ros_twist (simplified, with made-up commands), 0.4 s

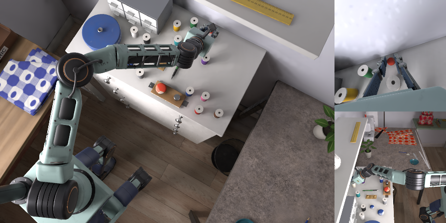R 833 22 893, 79 9 -61, 11 -99 0, 27. Camera 319 -174 1851, 14 12 -98, 64 -77 0

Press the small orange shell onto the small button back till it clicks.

twist: {linear: {x: -0.010, y: -0.003, z: 0.101}, angular: {x: 0.00, y: 0.00, z: 0.00}}
gripper: {position: 0.016}
